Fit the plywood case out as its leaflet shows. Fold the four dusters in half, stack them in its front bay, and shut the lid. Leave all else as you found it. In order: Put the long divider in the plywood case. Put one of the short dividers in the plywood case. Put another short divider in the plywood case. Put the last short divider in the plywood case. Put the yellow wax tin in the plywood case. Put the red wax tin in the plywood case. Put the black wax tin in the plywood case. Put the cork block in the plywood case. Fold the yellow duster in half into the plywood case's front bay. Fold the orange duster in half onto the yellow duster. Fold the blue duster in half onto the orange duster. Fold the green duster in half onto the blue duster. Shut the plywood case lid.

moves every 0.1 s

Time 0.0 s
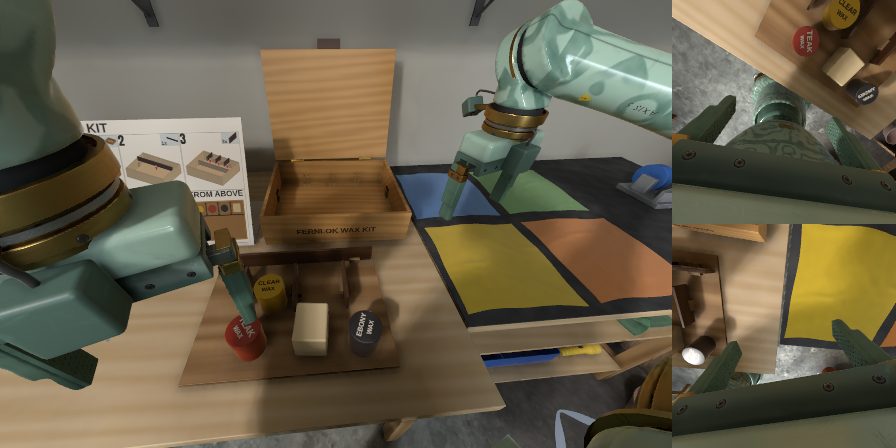C541 R557564331500600501592500540110e616529292 L464553269500600500592499540110e399493237 E476541

hold
L500500499 E490507
R500500499 E465524
R500499499 E433546
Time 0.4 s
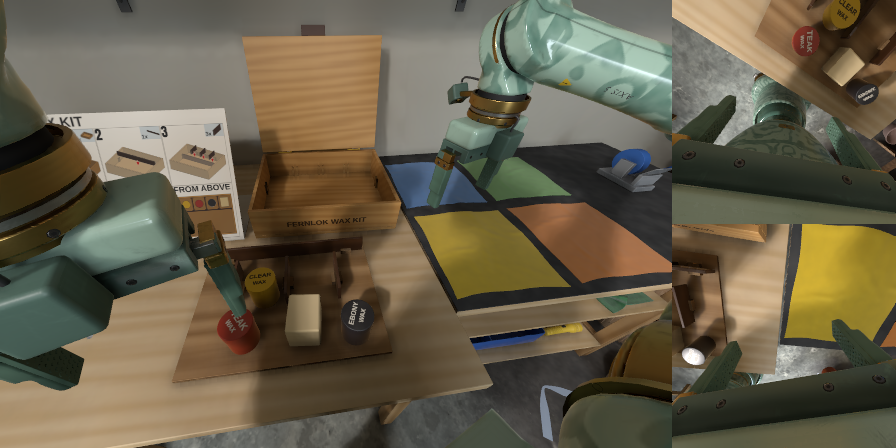C544 R549563336500600501588500547110e610528302 L460551266500600500588499547110e399492230 E471544

E407564
E400569
E414559
E445538
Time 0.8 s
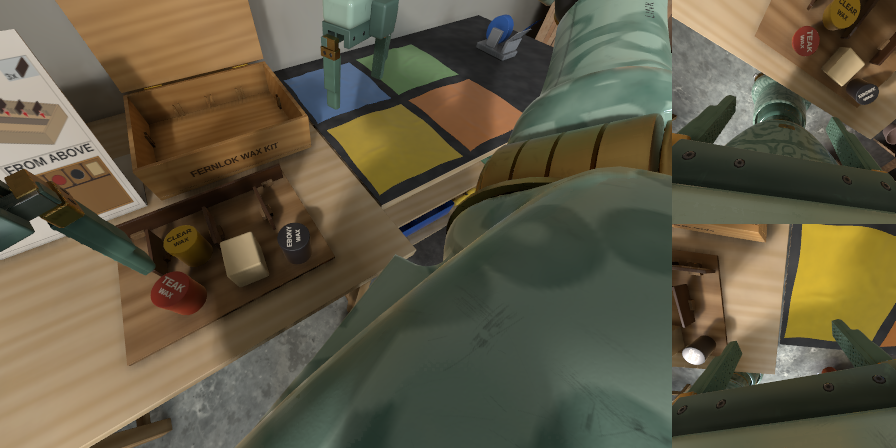C560 R502556350500600500563500578110e572522343 L448545252500600501563499578110e405486194 E449560

hold
hold
hold
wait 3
B500500501
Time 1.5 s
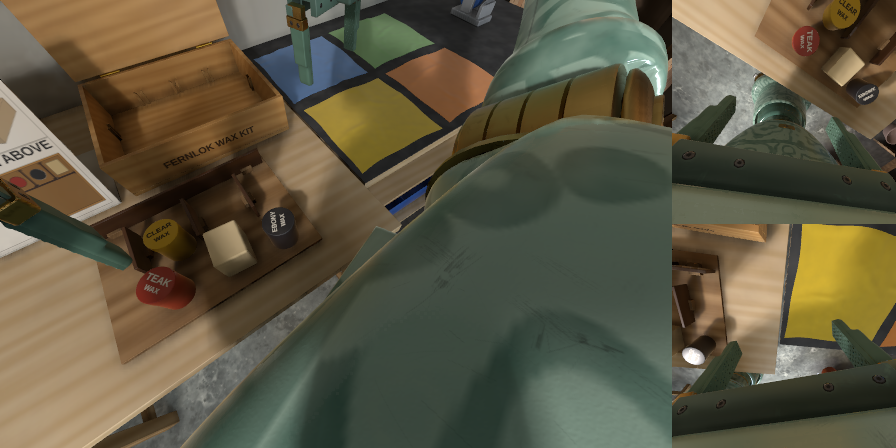C562 R495556351500600500558500581110e565521348 L447544250500600501558499581110e407485190 E445562

B499496507
B497490519
B495483532
B494476544
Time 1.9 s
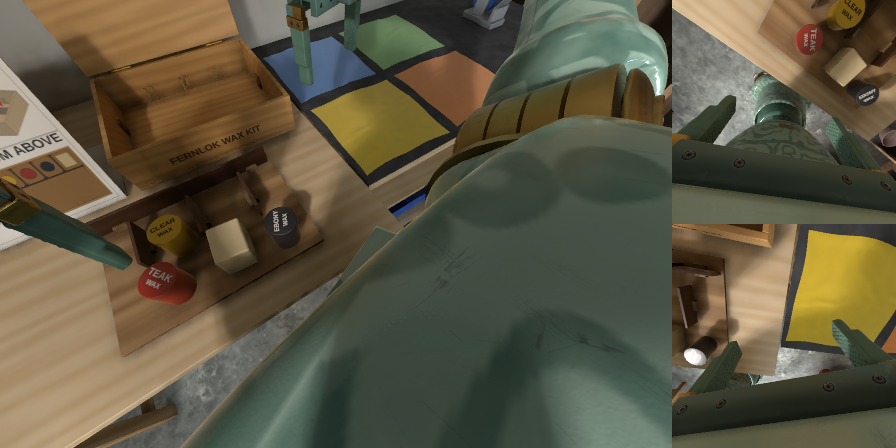C562 R495556351500600500558500581110e565521348 L447544250500600501558499581110e407485190 E445562

B493470555
B492466564
B491463570
B491461573
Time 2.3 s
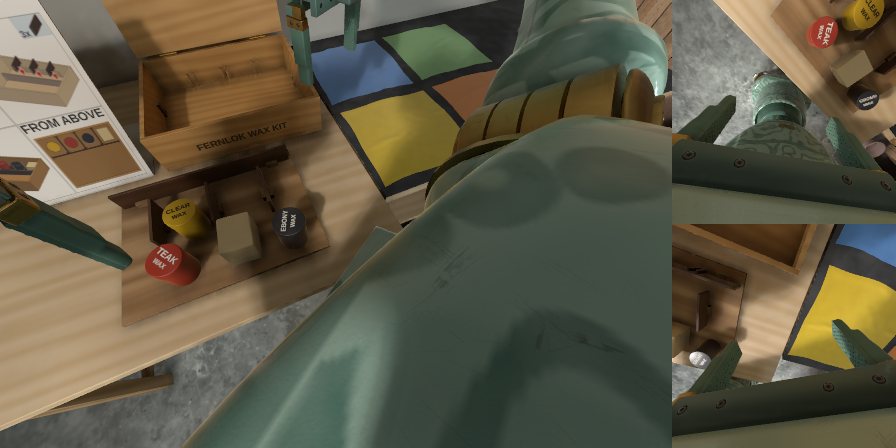C562 R495556351500600500558500581110e565521348 L447544250500600501558499581110e407485190 E445562

B491461573
B491462571
B492464568
B492468560
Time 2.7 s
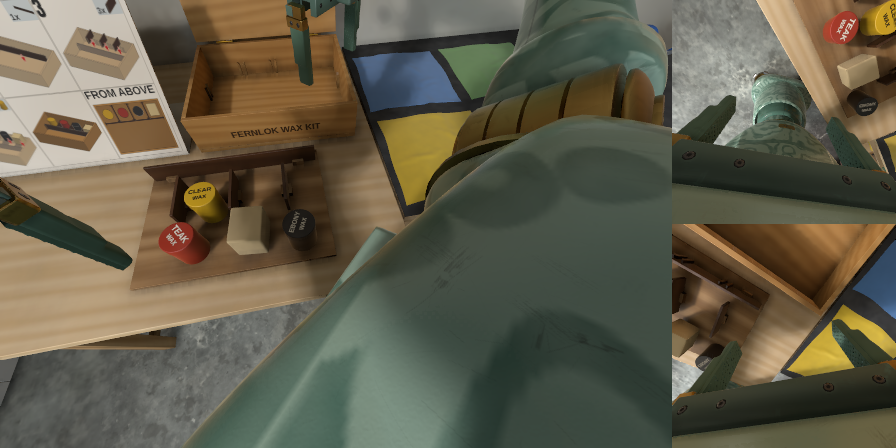C562 R495556351500600500558500581110e565521348 L447544250500600501558499581110e407485190 E445562

B493473551
B495479540
B496485528
B498493514
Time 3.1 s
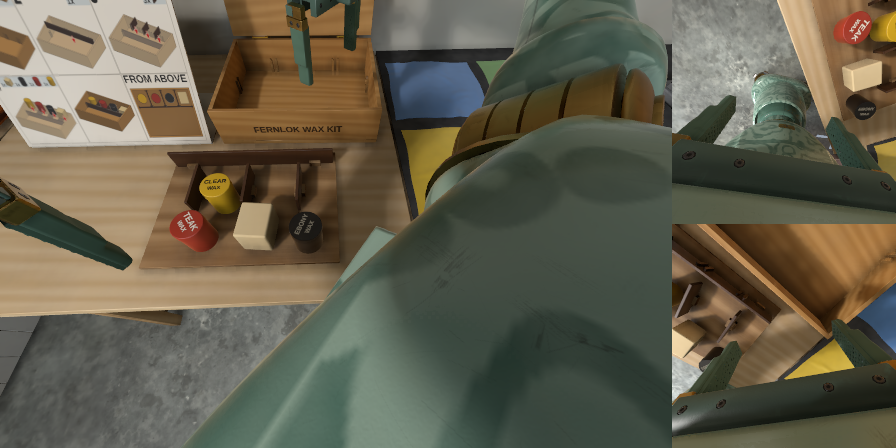C562 R495556351500600500558500581110e565521348 L447544250500600501558499581110e407485189 E445562

hold
hold
hold
L501499500
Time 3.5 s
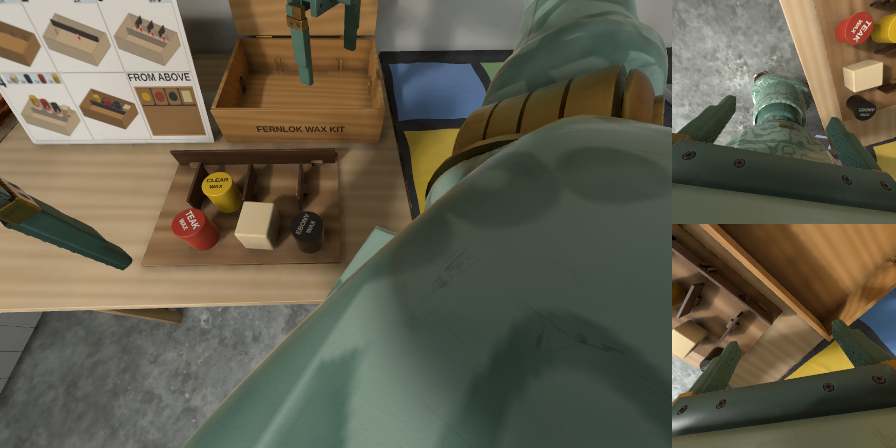C562 R495556351500600500558500581110e565521348 L447544250500600501558499581110e407485190 E445562

hold
hold
hold
E504490
E513466
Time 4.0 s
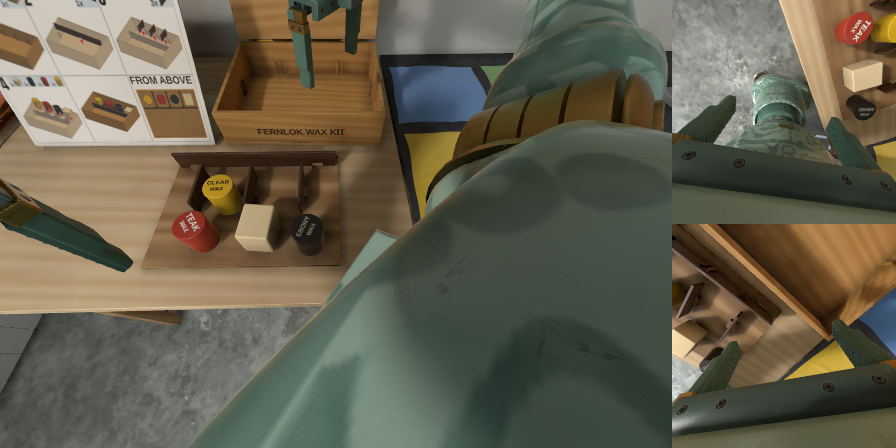C561 R496556351500600500559500581110e566521347 L447545250500600501559499581110e407485190 E446561

E525438
E532421
E531426
E521450
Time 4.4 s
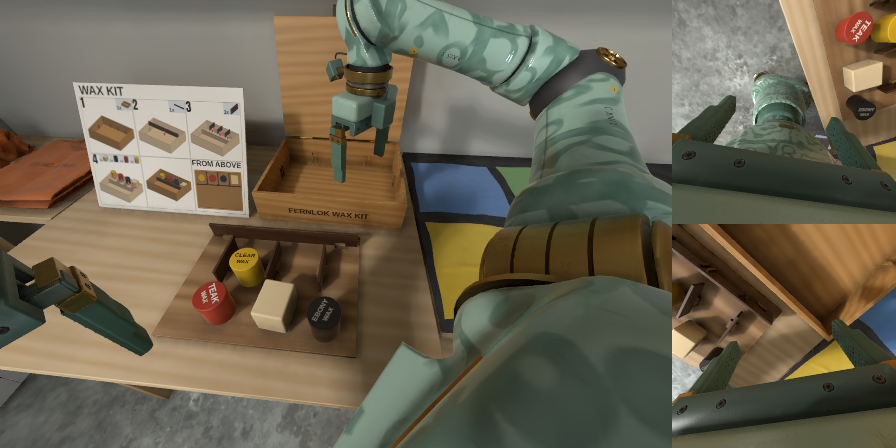C543 R511563346500600500569500573110e580528334 L450551252500600501568499573110e403492198 E453543

hold
hold
hold
hold
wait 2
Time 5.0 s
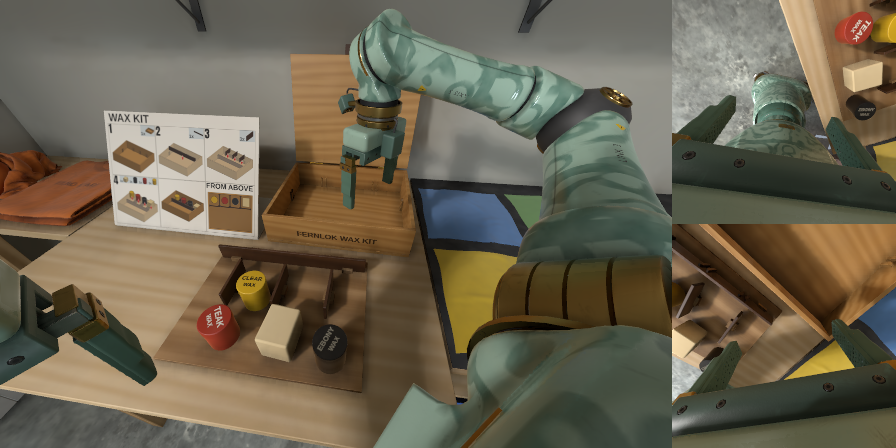C540 R514564345500600500570500571110e583529332 L450553253500600501570499571110e402493200 E454540

R497501499500498500496 L497500498500502500500
R493503498500496500486 L493500495500505500494
R488506496500493500500 L488500491500510500500
R483508495500490500488 L484499488500514500494
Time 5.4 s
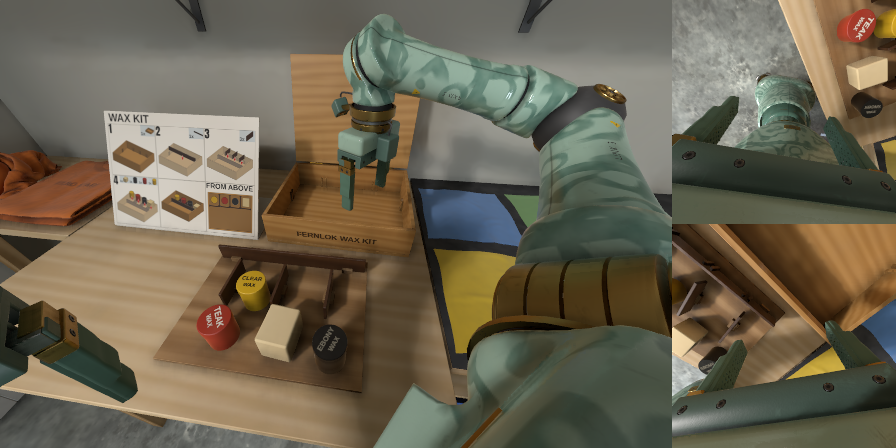C540 R511566345500600500566500575096e581528333 L447553251500600501576499565104e399495197 E454540

R480510494500488500500 L480499487500516500500
R479511494500488500489 L479500486500516500495
R479511494500488500500 L479500486500517500500
R480510494500488501489 L480500486499517500495
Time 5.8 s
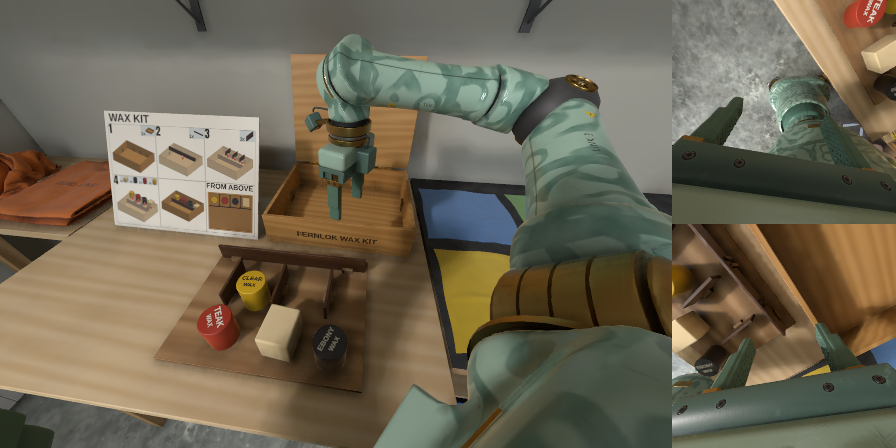C540 R502571342500600500551500586073e573526336 L438553245501600501590499544094e393502189 E454540

R480511494500488501500 L480500486499516501500
R480511494500488500488 L480500486500517501495
R480510495500488500500 L480500486500517500500
R481509495500488501489 L480500487499516500495e496507479
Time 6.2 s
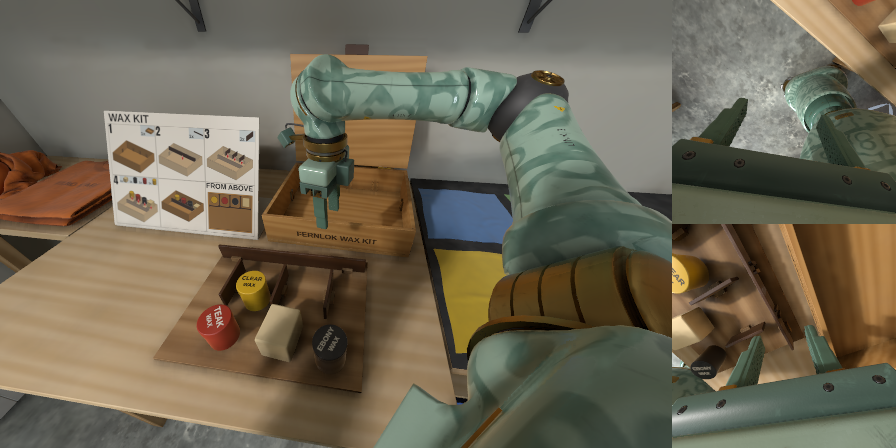C540 R493576340500600500534500594050e565526339 L429553239501600501598499520084e389508180 E454540

R484509496500488501500 L483500489499516500500e501499479
R487508496500488500493 L486500490500517501494e502497479
R486510496500490500500 L485500488500517501500e503498480
R485514496500493501500 L483500486500516500492e503500477
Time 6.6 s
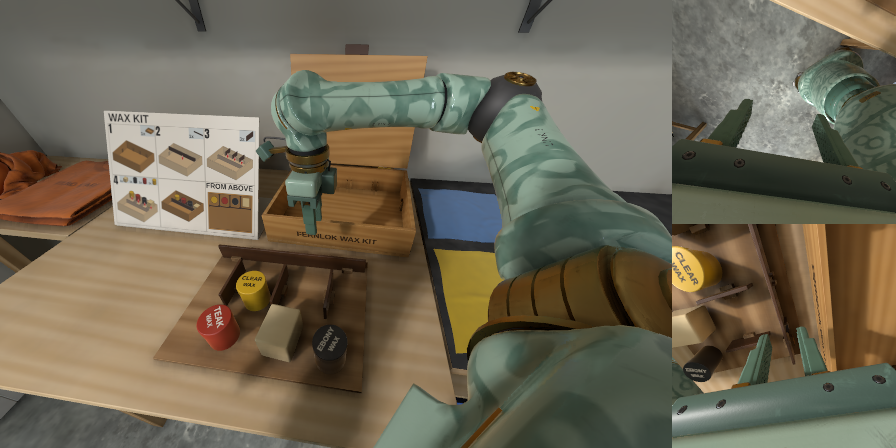C540 R486580338500600500517500598032e558527341 L422554234500600500600500494073e389508171 E454540

R486518496500496501500 L481500485500516500500e504500475
R489520496 L482499484500517500492e506499475
R493520497500500500500 L485499485500516501500e506499479
R495518498500500500497 L488500488499515501500e505499484
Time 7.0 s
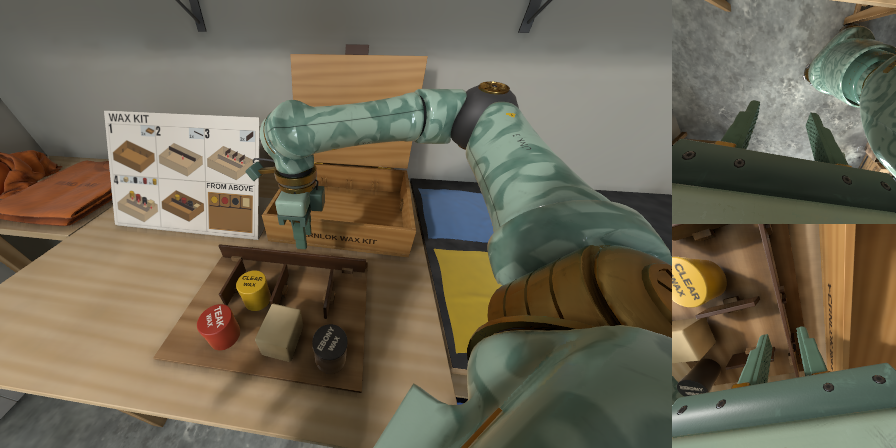C540 R480589337500600500514500599032e553530342 L414554228500600501595500470057e391508160 E454540

R497513500500500500497 L492500492499511500500e504498489
R499508500 L496499495500507500500e502500493
L499499497e501500497
L500500498500501500497
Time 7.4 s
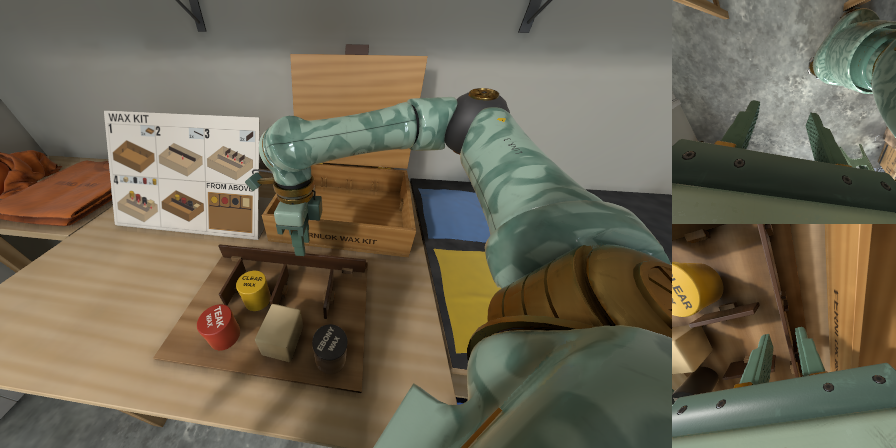C540 R479593337500600500514500599029e552532343 L412554225500600500591500459057e392508157 E454540

hold
hold
hold
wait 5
R501502499
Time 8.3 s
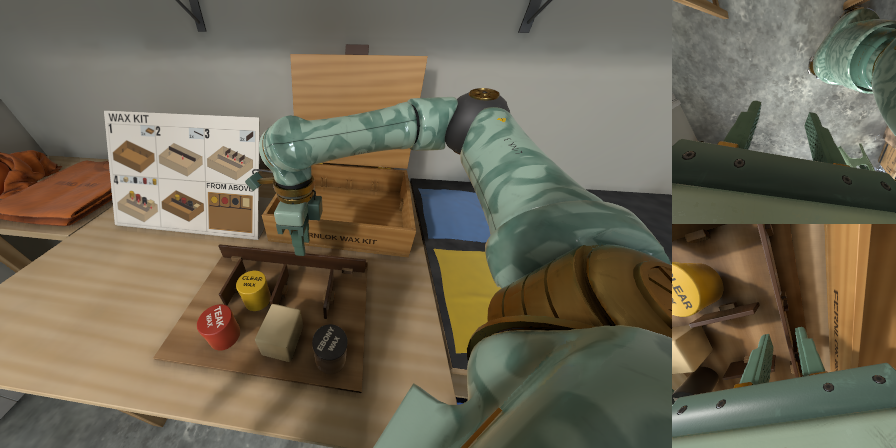C540 R479593337500600500514500599029e552532342 L412554225501600500591500458054e392508157 E454540

R501506500
R501512501
R500517500500501501494
R500519500
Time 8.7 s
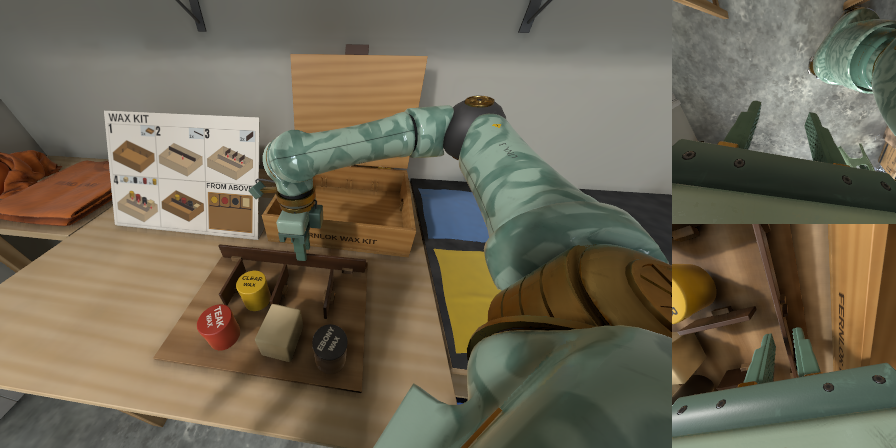C540 R480599337500600500515500599023e552534343 L412554225501600500591500458054e392508157 E454540

R501519500
R501514500
R500509500
hold
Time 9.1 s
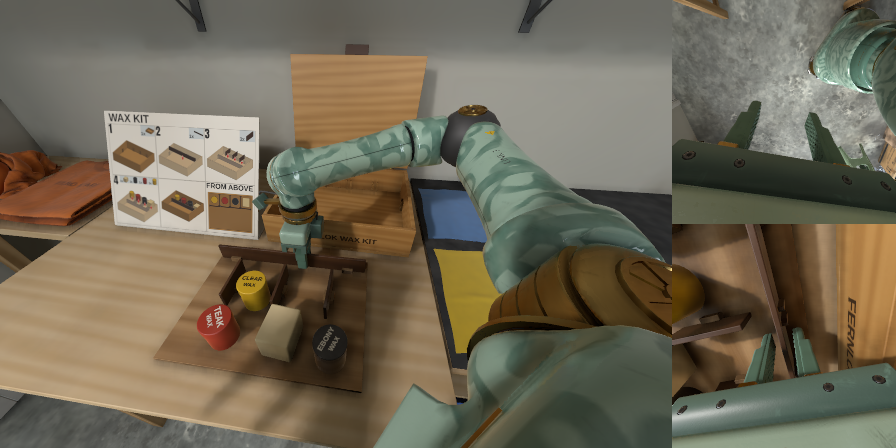C540 R480605337500600500515500599023e552537343 L412554225501600500591500458054e392508157 E454540

hold
R500499499500500500477
hold
hold
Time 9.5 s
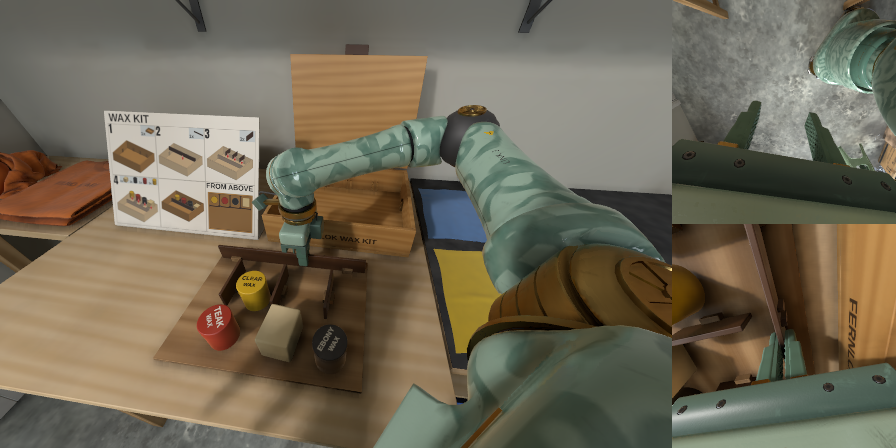C540 R479605337500600500515500599005e551538343 L412554225501600500591500458054e392508157 E454540

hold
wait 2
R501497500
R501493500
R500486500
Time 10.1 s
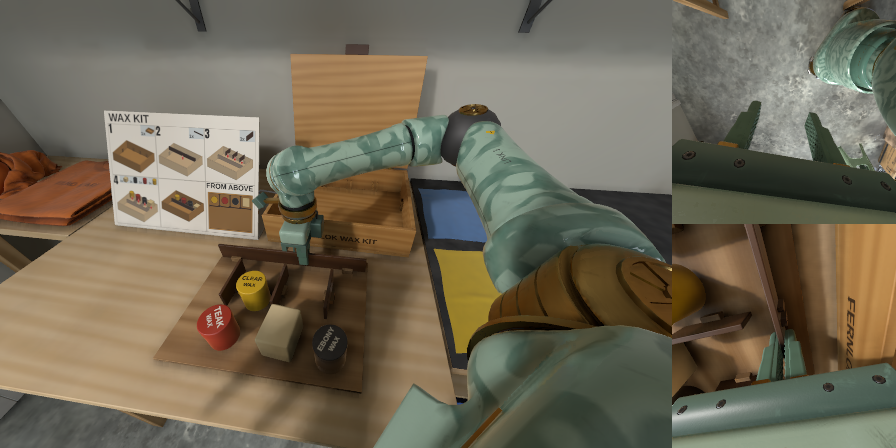C540 R480603337500600500515500599005e552537343 L412554225501600500591500458054e392508157 E454540

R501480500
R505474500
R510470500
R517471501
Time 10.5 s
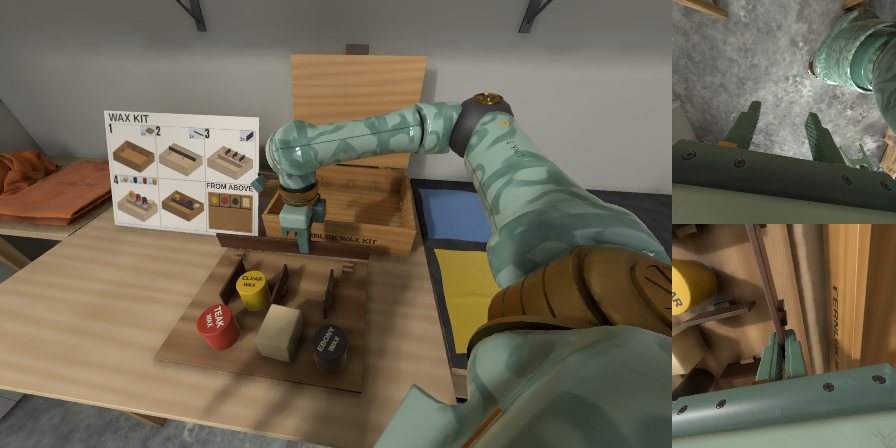C540 R482593337499600500515500599006e555533342 L412554225501600500591500458054e392508157 E454540

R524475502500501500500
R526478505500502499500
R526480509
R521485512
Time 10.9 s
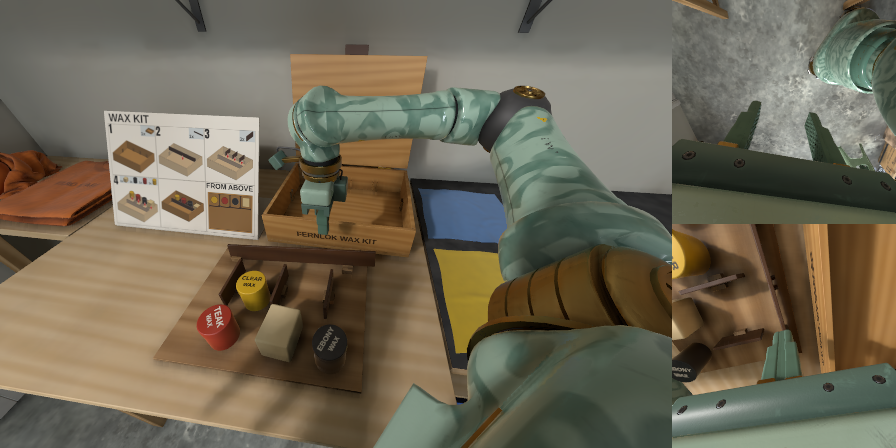C540 R492583340499600500516500599000e566530339 L412554225501600500591500458054e392508157 E454540

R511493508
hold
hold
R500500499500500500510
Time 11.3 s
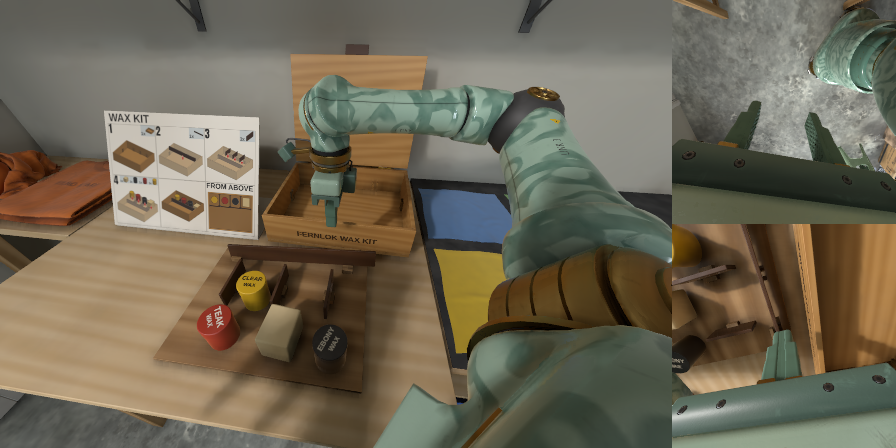C540 R495581342500600500516500599000e568531339 L412554225501600500591500458054e392508157 E454540

R497500499500500500507
R493502499500499500505
R486504499500499499500
R481505498500499498509
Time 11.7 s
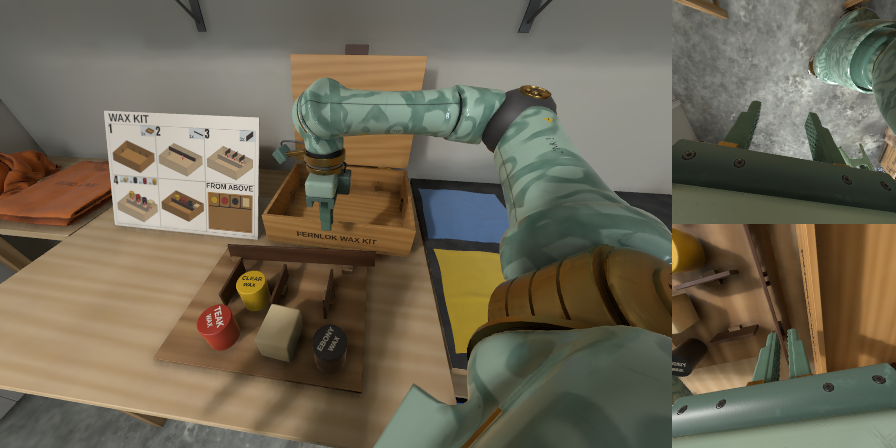C540 R492582342500600500516500599011e564530340 L412554225501600500591500458054e392508157 E454540

R478507497500498498500
R477507497500498499513
R477507497500498499500
R479509497500498498500
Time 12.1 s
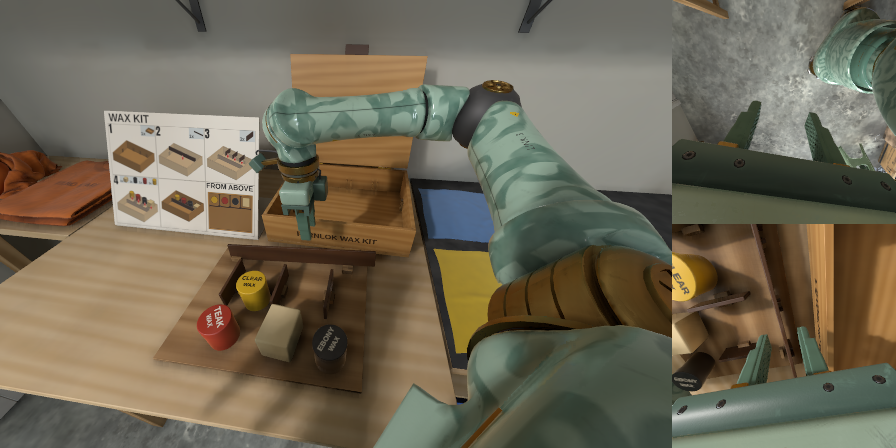C540 R482585341503600500513500599033e553529342 L412554225500600500591500458054e392508157 E454540

R484514498
R490517499
R496514499
R500509499
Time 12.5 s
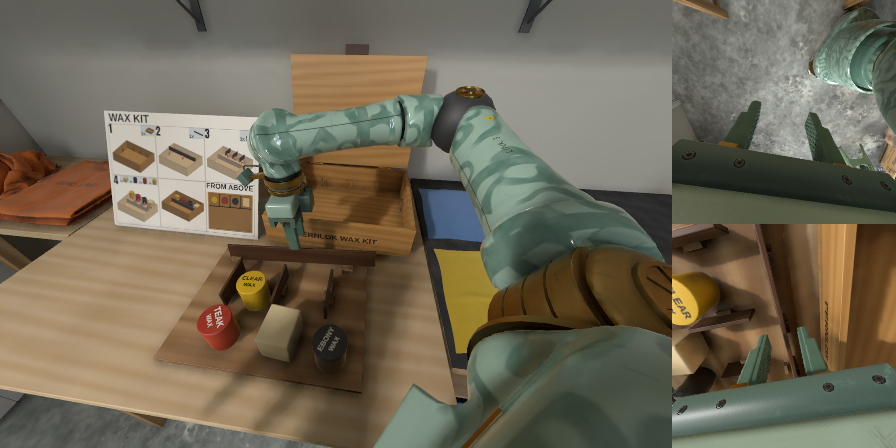C540 R477592340505600499512500599033e547531343 L412554225501600500591500458054e392508157 E454540

R501504499
hold
hold
R501502500
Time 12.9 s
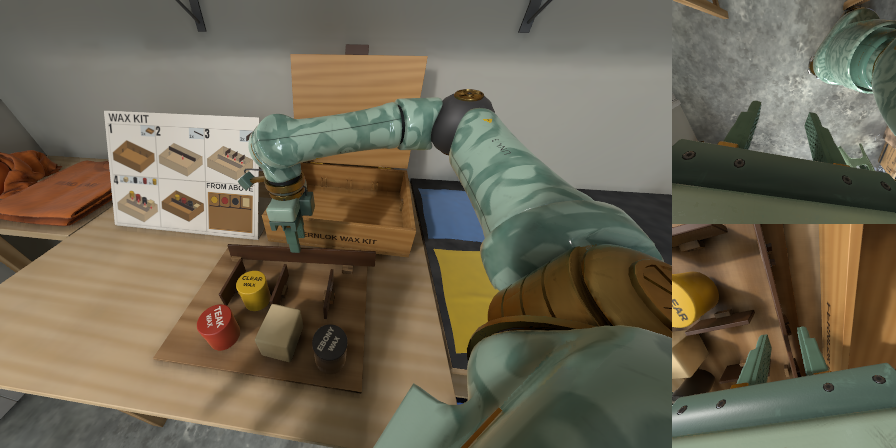C540 R477593340505600500512500599033e547532343 L412554225501600500591500458054e392508157 E454540

R501506500500500500497
R501512499
R500516498500500500497
R501517499
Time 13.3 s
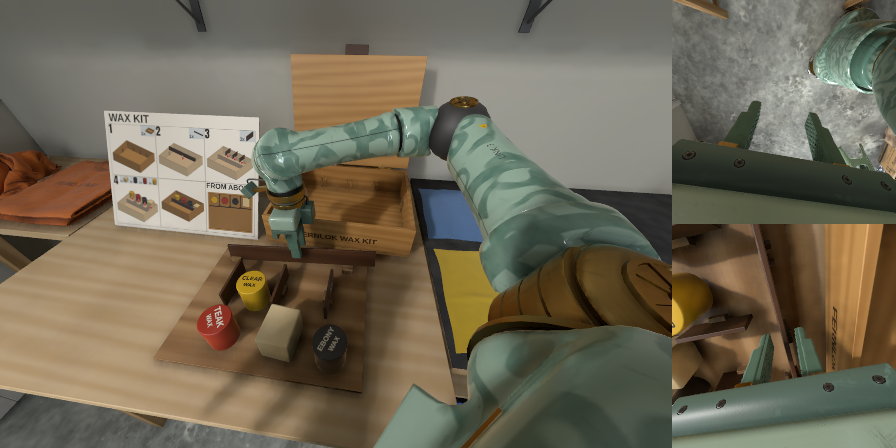C540 R477599340505600499512500599027e547535343 L412554225501600500591500458054e392508157 E454540

R501517499
R501513499500500501500
R501508499
R501503500
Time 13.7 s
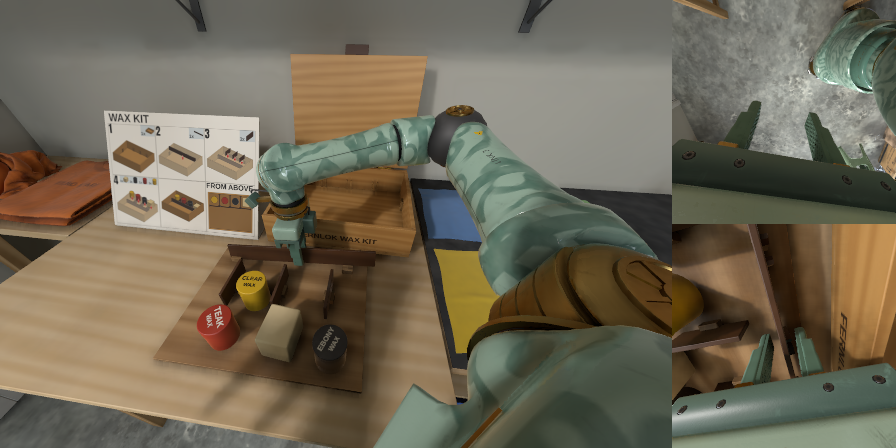C540 R477604340504600499512500599027e547538344 L412554225501600500591500458054e392508157 E454540

hold
hold
R500499499500500500489
hold
hold
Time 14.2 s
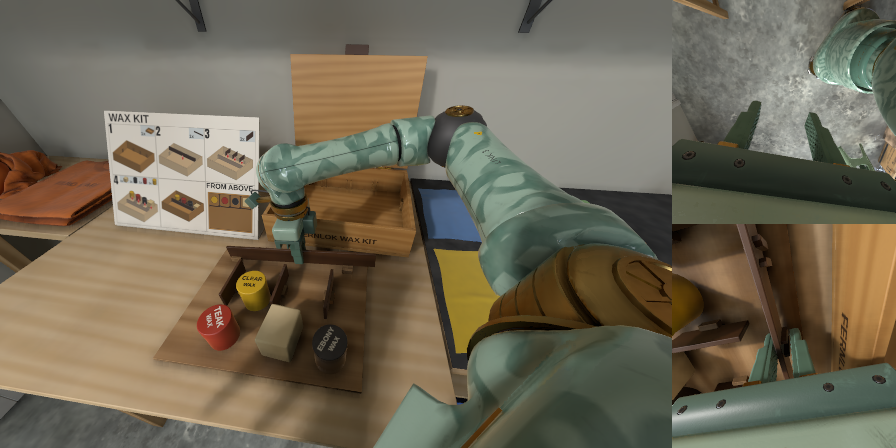C540 R477604339504600499512500599016e547538344 L412554225501600500591500458054e392508157 E454540

R500500500
R500500500500500500484
hold
hold
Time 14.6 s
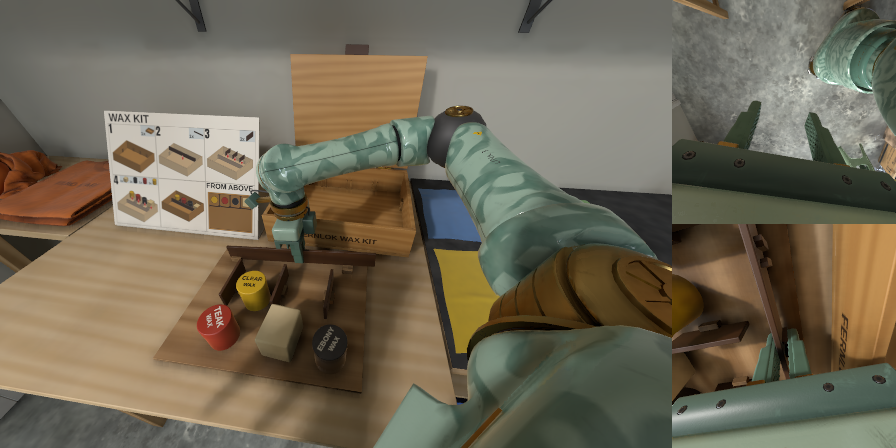C540 R477604340504600499512500599011e547538344 L412554225501600500591500458054e392508157 E454540

hold
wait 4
R501498500
R501497500
R500496500
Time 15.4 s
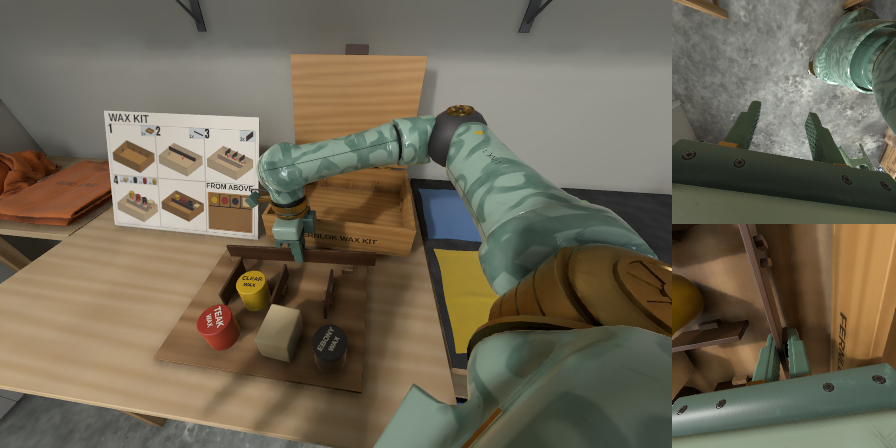C540 R477604340504600499512500599011e547538344 L412554225501600500591500458054e392508157 E454540

R500495499
R500494499
R501493500
R500493500
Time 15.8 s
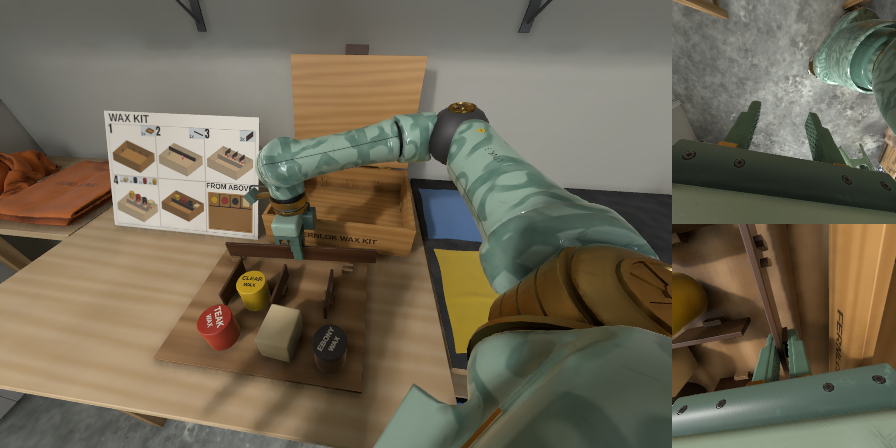C540 R477601340504600499512500599011e547537343 L412554225501600500591500458054e392508157 E454540

R500493500
R500494499
R501494499
R501494500
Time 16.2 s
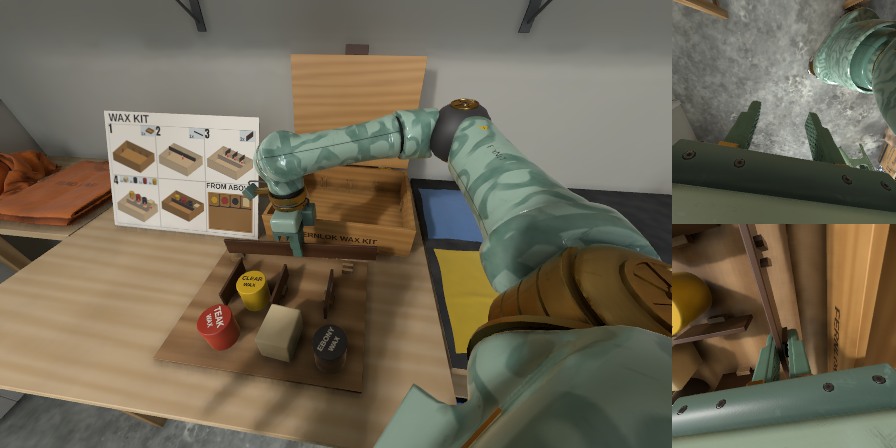C540 R477599339504600499512500599011e547535343 L412554225501600500591500458054e392508157 E454540

R500494500
R500495500
hold
hold
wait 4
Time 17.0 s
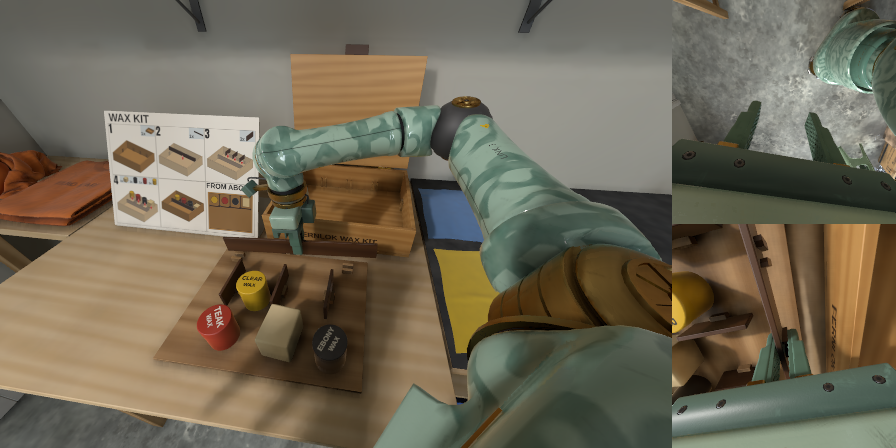C540 R477597340504600499512500599011e547535343 L412554225501600500591500458054e392508157 E454540

R502497500
R504494500
R507490500
R511486500500501501500
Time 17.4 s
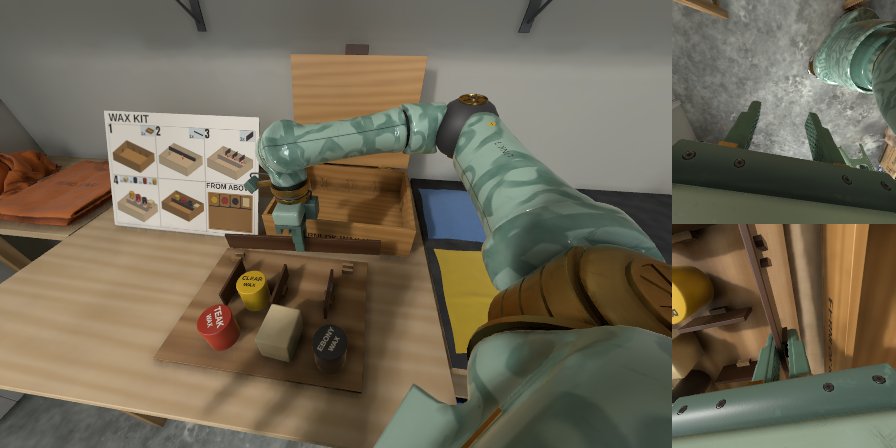C540 R479594340504600499512500599011e549534343 L412554225501600500591500458054e392508157 E454540

R515482501500502502500
R517479502
R519477505501502501500
R519479509501502501500
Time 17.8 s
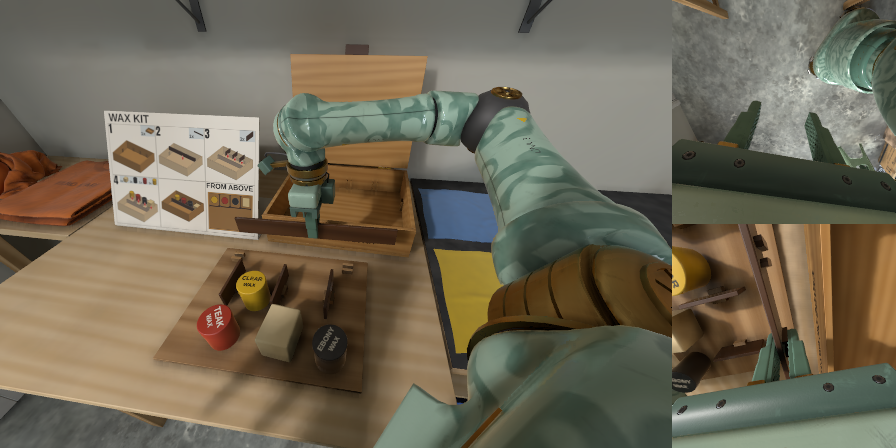C540 R487585342501600500515500599011e558531341 L412554225501600500591500458054e392508157 E454540

R517483516500502501500
R515488522
R512493526
R510498528
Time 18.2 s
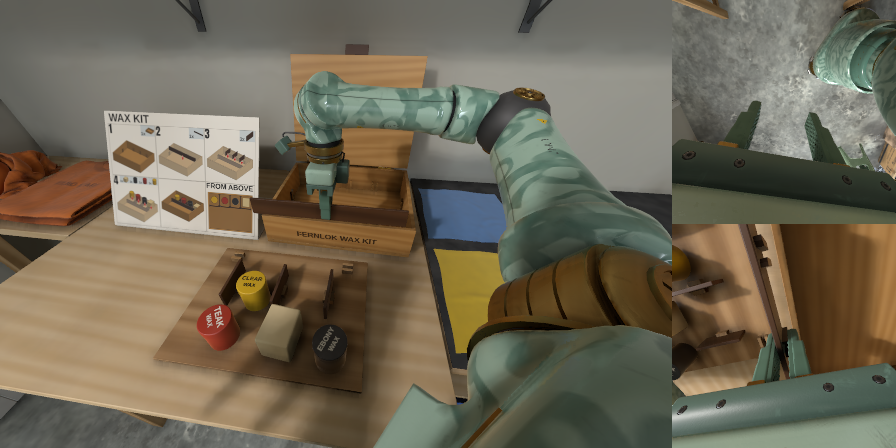C540 R493581351500600499516501599011e564531340 L412554225501600500591500458054e392508157 E454540

R509500529
R509499529
R508499529
R508500529
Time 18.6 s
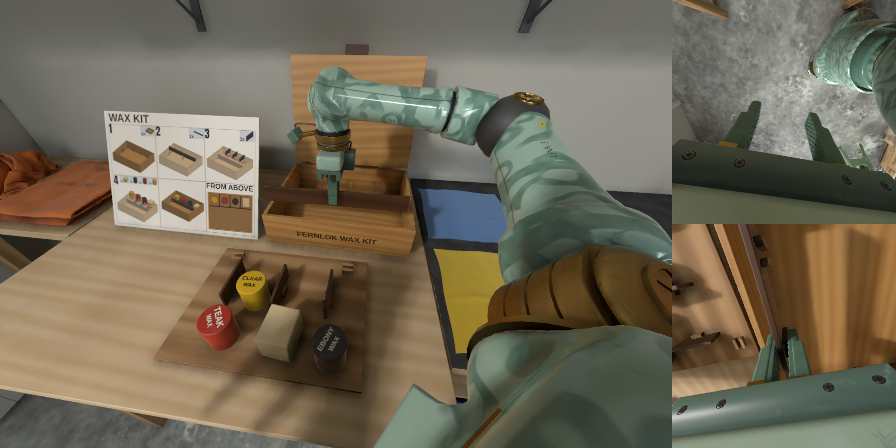C540 R497581364500600499516501599011e565533340 L412554225501600500591500458054e392508157 E454540

R508500529
R508499529
R508499529
R508500529
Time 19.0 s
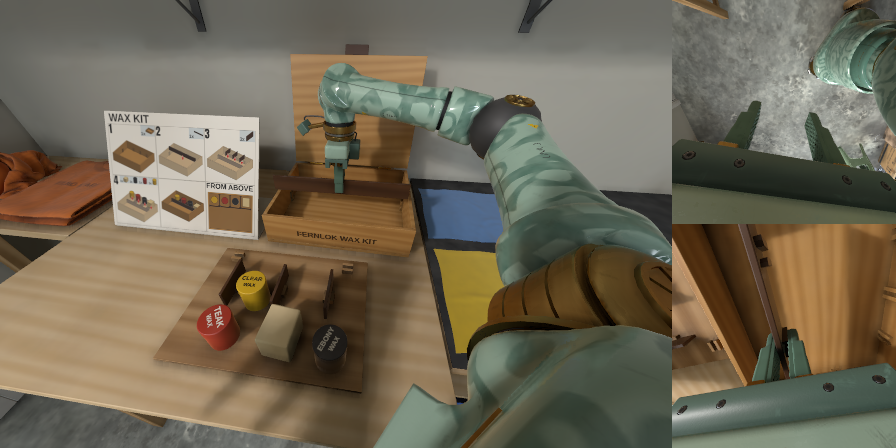C540 R501581377500600499516501599011e563533341 L412554225501600500591500458054e392508157 E454540

R508502529
R507503529e490499502
R506504529
R505505528
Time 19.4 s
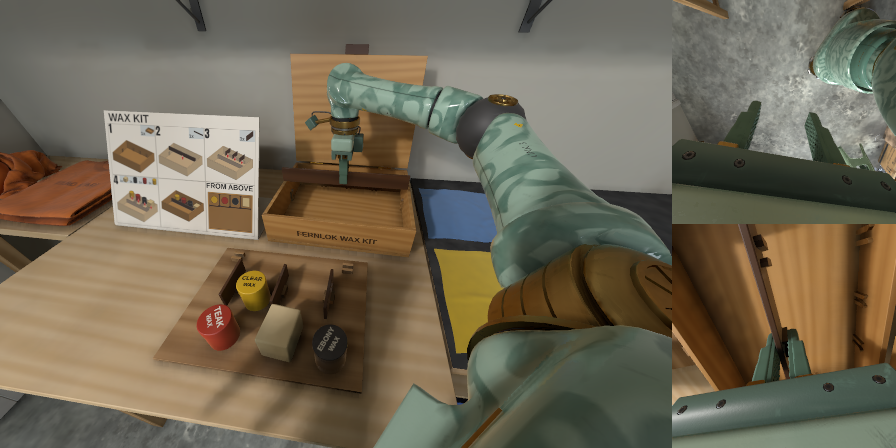C540 R504583390500600499516501599011e558534342 L412554225501600500591500458054e392508157 E454540

R504506523
R503505518
R502502512
R502501507
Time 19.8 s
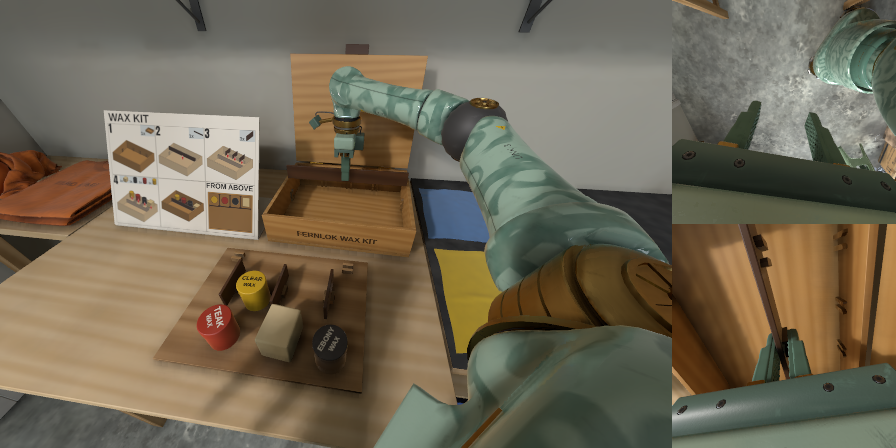C540 R505585397500600500516500599011e553535343 L412554225501600500591500458054e392508157 E454540

R501500503
R500500501
hold
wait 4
R501499499
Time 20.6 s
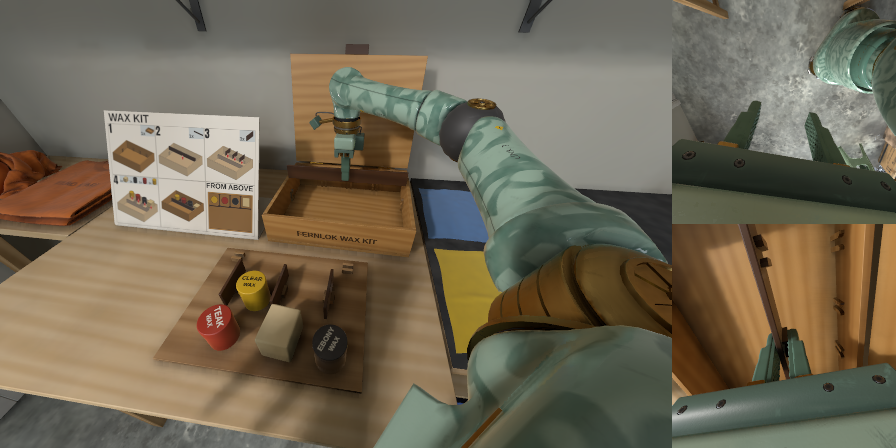C540 R505585398500600500516500599011e552535343 L412554225501600500591500458054e392508157 E454540

R501499499500501501500
R501500499
R501502499
R501504499
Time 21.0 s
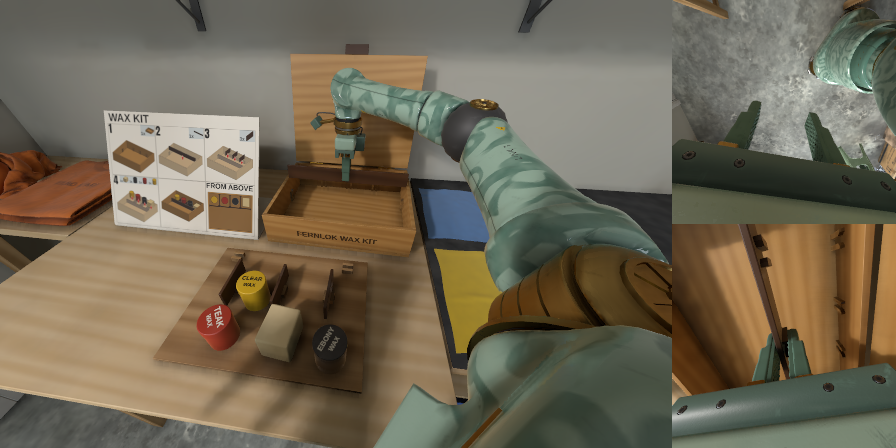C540 R505586398500600500517500599011e553535343 L412554225501600500591500458054e392508157 E454540

R500504499
R500504499
R500505500
R501505500
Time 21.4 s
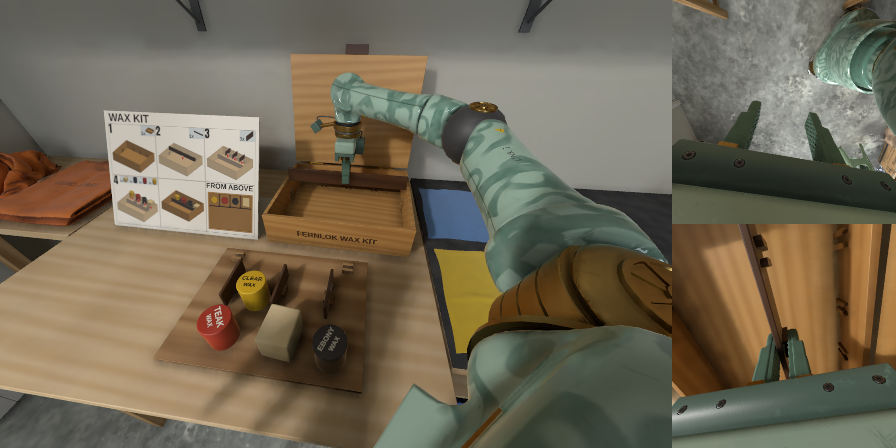C540 R505588398500600500517500599011e553536343 L412554225501600500591500458054e392508157 E454540

R501505499
R500504499
R500504500
R500505500
